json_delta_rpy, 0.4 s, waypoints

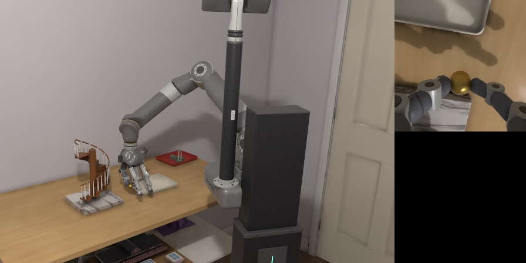R 446 435 73, 0 1 -100, -85 -53 0, 22, tips 0 -24 175, 30 103 172, 0 22 178, -30 103 172. Base. Camera -1366 643 873, 92 -26 -29, -26 -96 4

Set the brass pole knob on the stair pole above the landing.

{"arm": {"position": {"x": -1.2, "y": 22.7, "z": 108.3}, "rotation": {"roll": -0.1, "pitch": 0.3, "yaw": -7.6}, "grip": 0.05, "thumb": {"thumb_x": 0.0, "thumb_y": 22.1, "thumb_z": -9.0}, "index": {"index_x": 0.0, "index_y": -8.6, "index_z": 4.1}, "middle": {"middle_x": 0.0, "middle_y": -34.9, "middle_z": -17.1}, "ring": {"ring_x": 0.0, "ring_y": -5.9, "ring_z": 3.0}}, "base": {"forward": 0.0, "left": 0.1, "turn_left": 0.0}}
